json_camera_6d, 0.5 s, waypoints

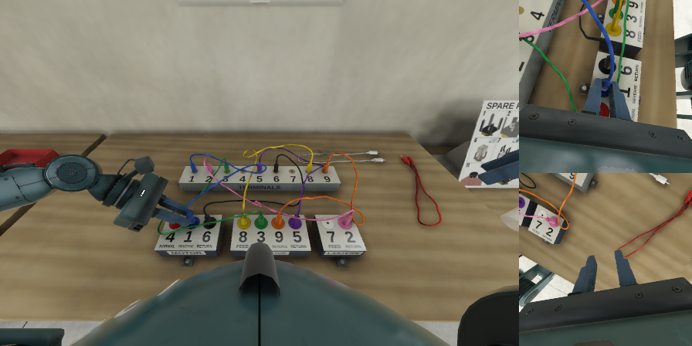R 413 -3 306, -23 46 86, 75 -48 46, 30. L -174 104 409, 70 50 51, -1 72 -70, 14. Base. Head 0 46. Camera 433, 0 -70 -72
{"right": {"position": [0.413, -0.003, 0.306], "rotation": [-0.621, -0.748, 0.234, 0.748, -0.476, 0.462], "gripper": 0.030}, "left": {"position": [-0.174, 0.104, 0.409], "rotation": [0.714, -0.484, -0.506, -0.007, 0.718, -0.696], "gripper": 0.014}, "base": [0.000, 0.000, 0.000], "head": [0.000, 0.798]}

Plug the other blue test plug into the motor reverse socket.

{"right": {"position": [0.413, -0.003, 0.307], "rotation": [-0.616, -0.751, 0.239, 0.754, -0.472, 0.457], "gripper": 0.030}, "left": {"position": [-0.174, 0.113, 0.418], "rotation": [0.719, -0.481, -0.501, -0.007, 0.716, -0.698], "gripper": 0.000}, "base": [0.000, 0.000, 0.000], "head": [0.002, 0.797]}
